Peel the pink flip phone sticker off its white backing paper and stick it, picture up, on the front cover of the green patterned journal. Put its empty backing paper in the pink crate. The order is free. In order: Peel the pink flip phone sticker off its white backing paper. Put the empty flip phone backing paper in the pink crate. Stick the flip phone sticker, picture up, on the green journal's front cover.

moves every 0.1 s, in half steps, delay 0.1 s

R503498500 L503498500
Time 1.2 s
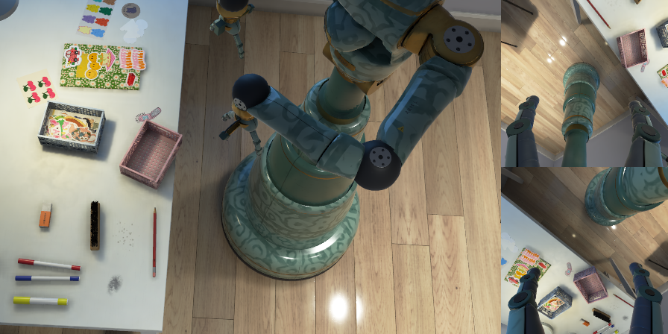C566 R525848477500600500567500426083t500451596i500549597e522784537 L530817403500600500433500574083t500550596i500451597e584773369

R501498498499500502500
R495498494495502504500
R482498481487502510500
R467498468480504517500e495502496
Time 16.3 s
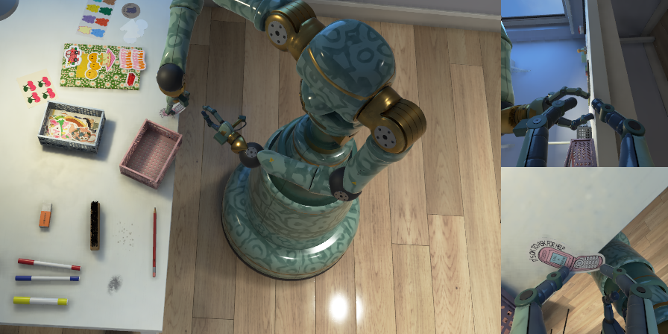C566 R499914469512599508569486571029t500481596i500520597e510854524 L515915466427499569494600494014t500512597i500488597e604903414

L500510497508488493500
L501504498
Rt500499500
hold
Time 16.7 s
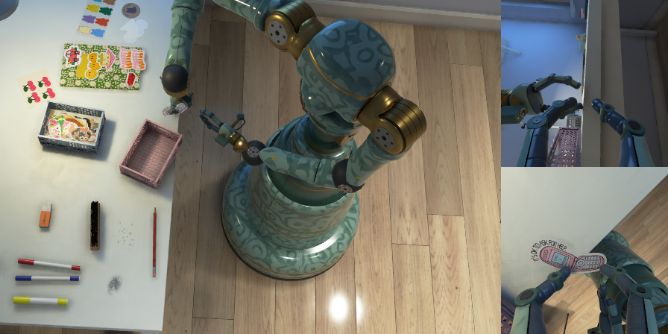C566 R500915469510599510569486571028t500482596i500520597e510854524 L514918465421500561500600500014t500512597i500488597e607903419

hold
Rt500498501
hold
L500496500
Rt500498501
Rt500497501
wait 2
Rt500497500i500514500
Ri500519500
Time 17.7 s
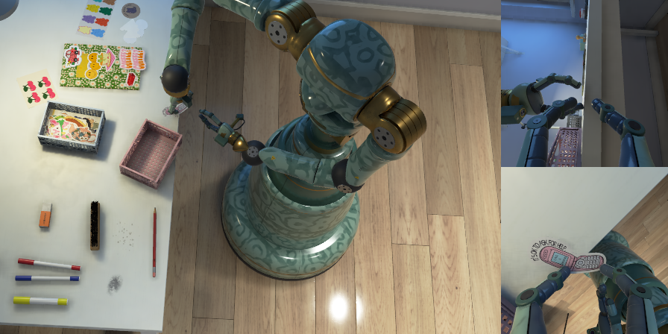C566 R500914469510599510569486571028t500481597i500520597e510854524 L514918465421500561499600500014t500512597i500488597e606903419

hold
hold
hold
hold
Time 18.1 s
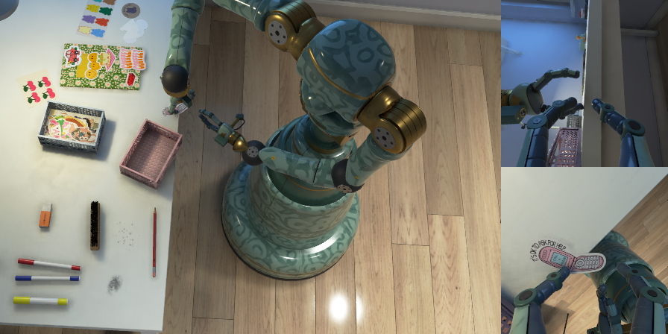C566 R500915469510599510569486571047t500481596i500539597e510854524 L514918465421500561499600500014t500512597i500488597e606903419

Ri500501500
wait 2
R503500500498498503500
R503502500492498507500
R503506502489498512500
R503508502486498515500
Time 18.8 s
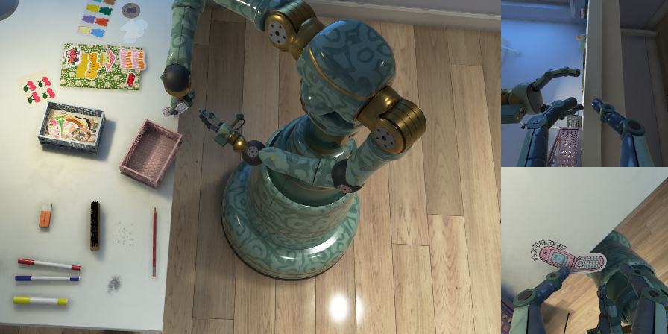C566 R500915469508599508569489572048t500480596i500539597e510853524 L514918465421500561499600500014t500512597i500488597e606903419

R505510504485498514500
R505510504485496514500
R503510502489498512500t500498501
R503510502491500508500
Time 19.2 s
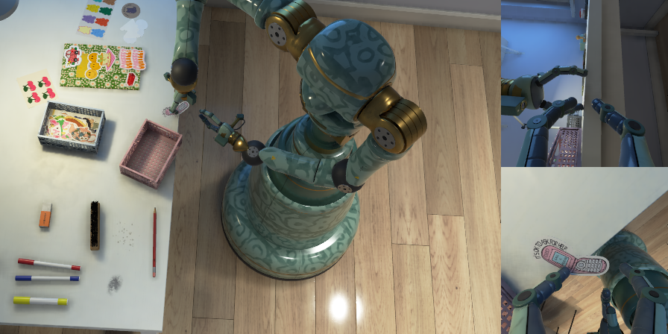C566 R500916469496600495567507574048t500481595i500539597e512845528 L514918465421500561499600500014t500512597i500488597e606903419

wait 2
R502508501
Rt500499501
hold
R502508501505500496500
